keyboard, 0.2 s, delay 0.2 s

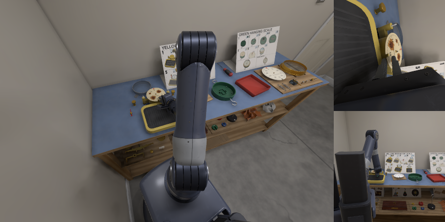R -36 606 564, -49 46 74, -26 -89 38, 16. Base. Camera 675, 0 79 61, 100 0 0

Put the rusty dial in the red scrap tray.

> x16
